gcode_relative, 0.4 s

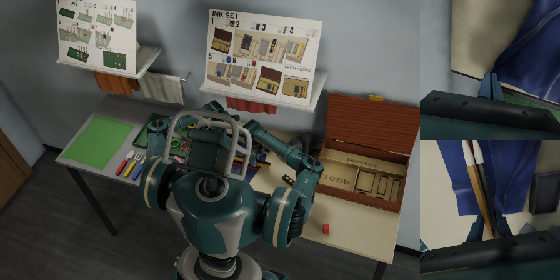R 465 46 52, -1 0 -100, 100 0 -1, 28. L 610 254 18, 21 0 -98, -98 0 -21, 2. Base. Camera -568 -419 1512, 56 36 -75, 39 -91 -15

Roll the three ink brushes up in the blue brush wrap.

T1 G91 G1 X0.0 Y0.0 Z0.0 A0.0 B0.0 C0.0 S22.1
T2 G91 G1 X0.0 Y0.0 Z0.0 A0.0 B0.0 C0.0 S24.3
